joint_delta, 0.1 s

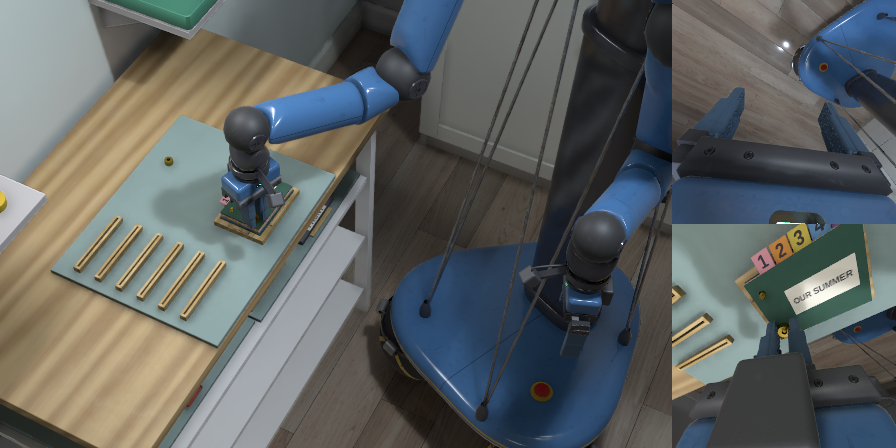R joints 4 14 91 0 -105 81, 520 -244 56, 0 0 -100, -100 -9 0, 15. L joints 21 -23 138 1 -114 116, 267 282 105, 3 -1 -100, -69 -72 -1, 94. Torso joints 673. Base. Camera 1164 850 1607, -38 -50 -78, -80 61 0

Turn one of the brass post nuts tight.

R500500499500500605495 L500500500500500500500 B500500500
